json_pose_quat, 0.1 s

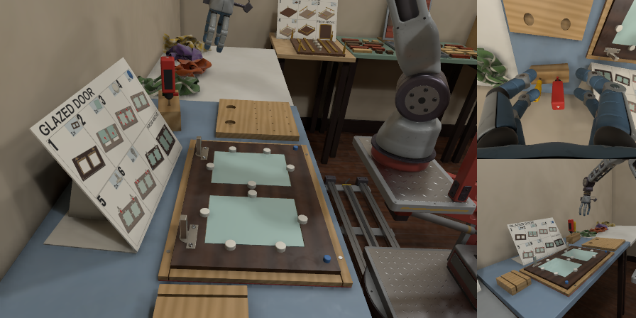R 863 -217 1094, 21 2 -98, -13 99 -1, 60, tips 19 -38 147, 18 38 147, -18 38 147, -18 -38 147. Base. Camera 800 875 1356, -3 -85 -53, -100 0 5
{"arm": {"position": [0.863, -0.217, 1.094], "rotation": [0.104, -0.067, 0.992, 0.004], "gripper": 0.060, "thumb": [0.019, -0.038, 0.147], "index": [0.018, 0.038, 0.147], "middle": [-0.018, 0.038, 0.147], "ring": [-0.018, -0.038, 0.147]}, "base": [0.000, 0.000, 0.000]}

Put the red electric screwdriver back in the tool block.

{"arm": {"position": [0.858, -0.217, 1.098], "rotation": [0.101, -0.068, 0.993, 0.004], "gripper": 0.061, "thumb": [0.019, -0.038, 0.146], "index": [0.018, 0.039, 0.146], "middle": [-0.018, 0.038, 0.146], "ring": [-0.018, -0.038, 0.146]}}
